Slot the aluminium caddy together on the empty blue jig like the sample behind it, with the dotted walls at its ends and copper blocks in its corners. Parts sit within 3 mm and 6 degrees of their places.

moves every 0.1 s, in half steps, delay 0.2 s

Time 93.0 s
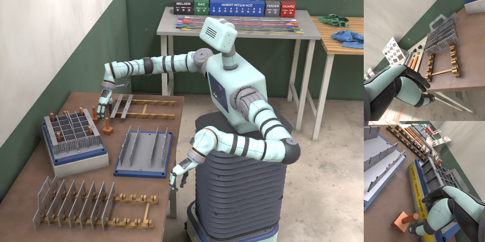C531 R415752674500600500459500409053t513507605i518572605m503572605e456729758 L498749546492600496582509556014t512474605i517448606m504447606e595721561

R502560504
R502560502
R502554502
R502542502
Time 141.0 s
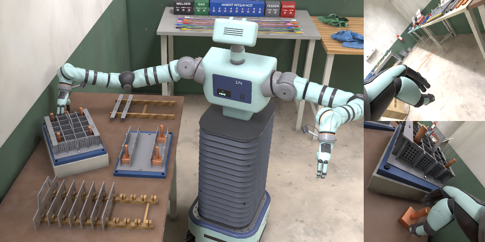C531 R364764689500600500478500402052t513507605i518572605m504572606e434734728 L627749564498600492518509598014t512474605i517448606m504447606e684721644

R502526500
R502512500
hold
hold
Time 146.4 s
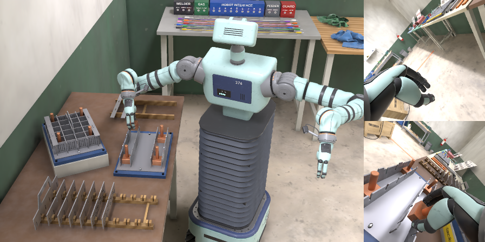C531 R448752654512599499492500400032t512516604i518561605m503561606e440749738 L627749564498600492518509598014t512474605i517448606m504447606e684721644

R502506502
R500502502
R498500502
R498498502
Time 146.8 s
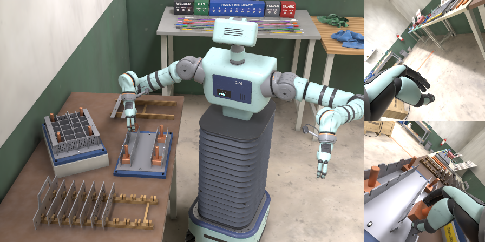C531 R448755654509600499492500400032t512516604i518561605m503561606e441752738 L627749564498600492518509598014t512474605i517448606m504447606e684721644

R498498504500498502500
R500500504499500508500
R504504502501500514500
R508508501500500516500
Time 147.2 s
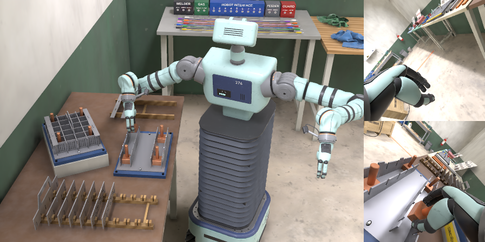C531 R447756654509600499493500400032t512516604i518561605m503561606e442752739 L627749564498600492518509598014t512474605i517448606m504447606e684721644

R506508501501500514500e507514493
R504504502501500508500e505512492
Re500502496
hold
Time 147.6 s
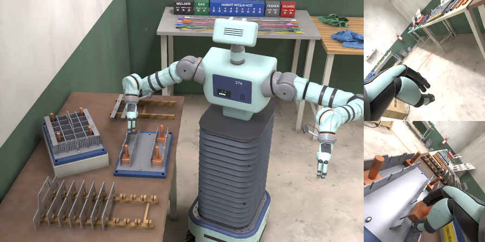C531 R447759654498600500493499400032t513516604i518561605m503561606e443754738 L627749564498600492518509598014t512474605i517448606m504447606e684721644

R502494502
R502498502
R502506502
R502516502
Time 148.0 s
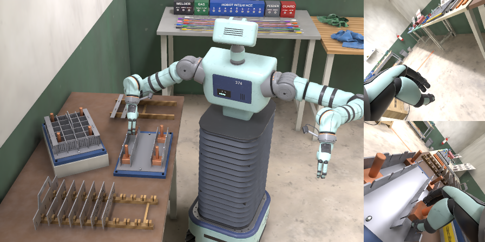C531 R448759654497600500493500400032t513516604i518561605m503561606e443755738 L627749564498600492518509598014t512474605i517448606m504447606e684721644

R502524502
R500494504
hold
L499492506
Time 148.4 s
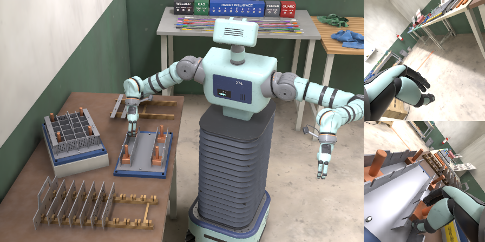C531 R448761653497600500493500400032t513516604i518561605m503561606e444756739 L628749564498600492518508598014t512474605i517448606m504447606e684721644

hold
hold
hold
Re486472515
Re472434533
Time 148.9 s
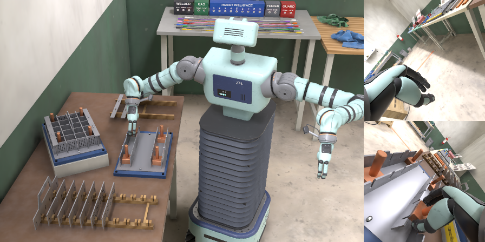C531 R448761653497600500493500400032t513516604i518561605m503561606e444756739 L628749564498600492518509598014t512474605i517448606m504447606e684721644

R500494504500500502500e468412537
Re472406533
Re477398528
Re484396522
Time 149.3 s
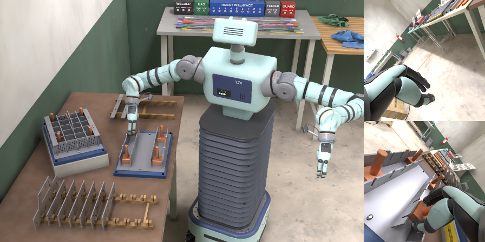C531 R447761654496600500493500400032t513516604i518560605m503561606e439744744 L627748565498600492518509598014t512474605i517448606m504447606e684721644

Re491398513
Re495398508
Re498432502
hold
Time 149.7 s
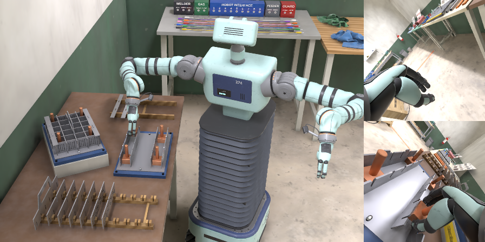C531 R447761653496600500493500400032t513516604i518560605m503561606e436722749 L627749564498600492518509598014t512474605i517448606m504447606e684720644

hold
hold
hold
R500504504498500498500
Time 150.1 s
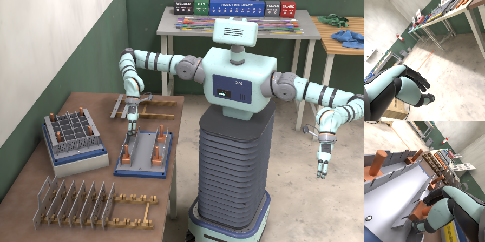C531 R447761653496600500493500400032t513516604i518560605m503561606e436713749 L627749564498600492518509598014t512474605i517448606m504447606e684721644

R499516506498500496500
R499520506498500496500
R500520504498500496500
R500518504498500496500
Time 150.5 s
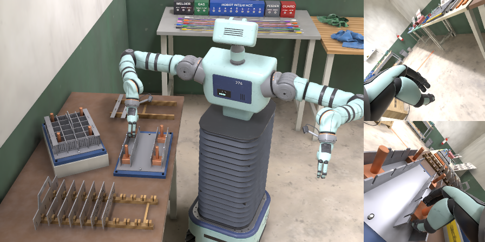C531 R447764654498600499493499400032t513516604i518560605m503561606e436715750 L627749564498600492518509598014t512474605i517448606m504447606e684721644

R500514504498500496500
R500506504
Rt501516497i499490498m501493498
Rt500505499i500497499m500498499
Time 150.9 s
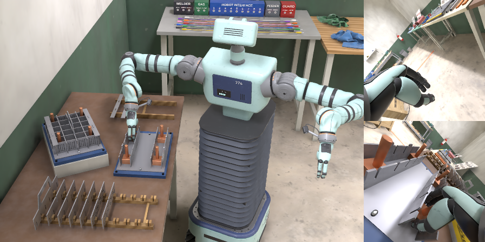C531 R447768654501600498493498400032t513516604i518560605m503561606e436719751 L627749564498600492518509598014t512474605i517448606m504447606e684721644

Rt500499500i500501500m500501500
Rt500499500i500501500
Rt500499500i500502500m500502500
Rt500498500i500502500m500502500
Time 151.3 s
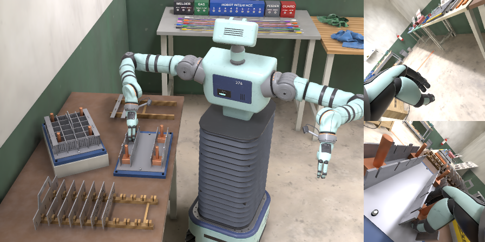C531 R447768654501600498493498400036t513514605i518562605m503562606e436719751 L628749564498600492518509598014t512474605i517448606m504447606e684721644

Rt500495500i500505500m500506500
Rt500495500i500505500m500506500
Rt500497500i500504500
hold
Ri500501500m500500499
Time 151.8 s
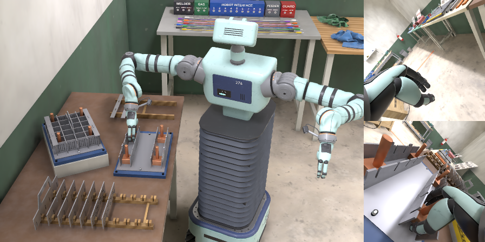C531 R447768654501600498493498400046t513509605i518567605m503568606e436719751 L628749564498600492518509598014t512474605i517448606m504447606e684721643

Rt500501500
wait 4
R500498504
hold
hold
R500480504
R500462504
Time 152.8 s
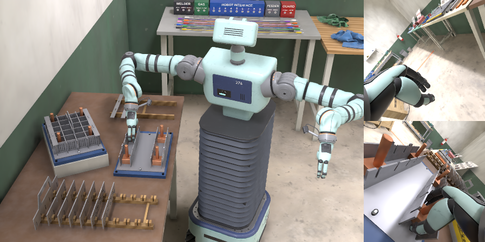C531 R447768654501600498493498400046t513510605i518568605m503569605e436719751 L628749564498600492518509598014t512474605i517448606m504447606e684721644

R502446502
R502434502
R500422502
R500414500
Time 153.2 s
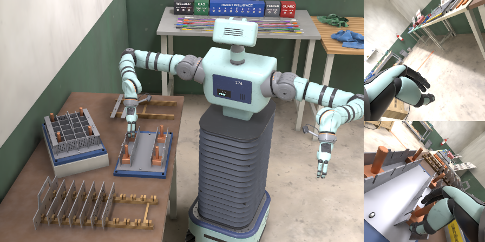C531 R447761654501600498493498400046t513510605i518568605m503569605e436713751 L627749564498600492518509598014t512474605i517448606m504447606e684721644

R499422488500498498500e502460480
R497432474500498500500e490494463
R494446457500498502500t500505500i500495500m500495500e478536441
R496462439502496500500
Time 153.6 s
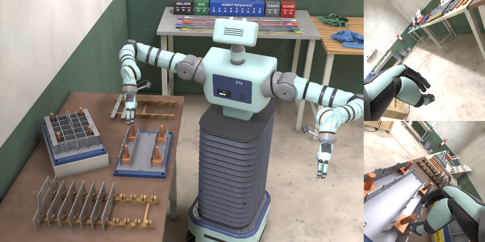C531 R447745653502600498493498400046t513510605i518569605m503569605e437702750 L628749564498600492518509598014t512474605i517448606m504447606e684721644

R498474438502494502500t500505500i500495500m500495500
R499480452t500501500i500499500m500499500
R501486474500498502500t500505499i500496499m500499500
R503490492t500501500i500498500m500498500
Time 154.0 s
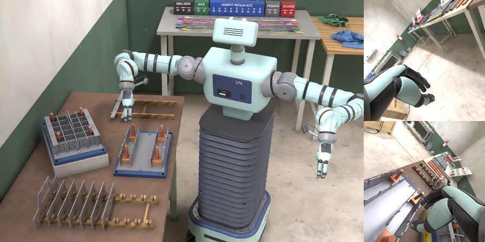C531 R446736641501600500496500400037t513514605i518564605m503564605e433711734 L627749564498600492518509598014t512474605i517448606m504447606e684720643

Rt500504500i500497500
R500498504498500500500t501511498i500493499m500496499
Rt500503500i500498500m500499500
Rt500497500i500502500
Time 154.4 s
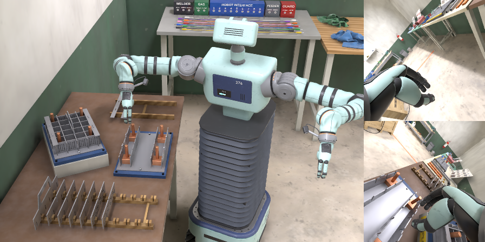C531 R446735637500600501497501400032t513517604i518561605m503562605e432713729 L628749564498600492518509598014t512474605i517448606m504447606e684721644

Rm500501501 B500501499
B502503493
B503507485
B505511478
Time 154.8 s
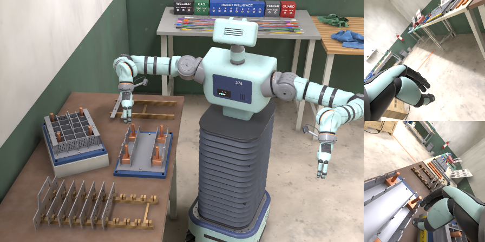C531 R446735637500600500497500400029t513519604i518560605m503561605e433713730 L627749564498600492518509598014t512474605i517448606m504447606e684721643

B507515470
B508519463
B509522456
B511525449
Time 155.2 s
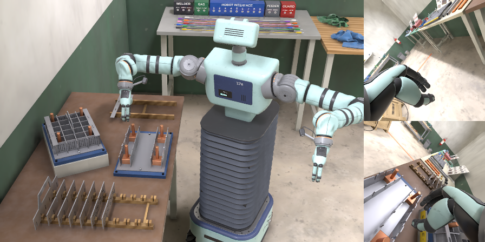C531 R444735642500600500490500400031t513517604i518561605m503561605e437713735 L620748557497600492524509597014t512474605i517448606m504447606e682721632

B513528443
B514531438
B516533434
B517535429
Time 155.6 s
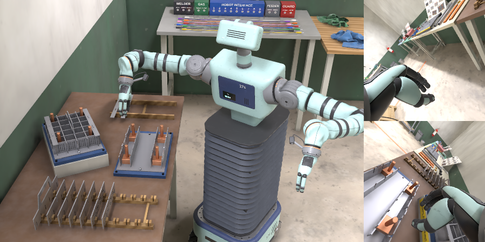C531 R441735653500600500475500403031t513517604i518561605m503561605e448713746 L602748543496600492539509592014t512474605i517448606m504447606e674720607

B518536425
B518538422
B519539420
B519540419
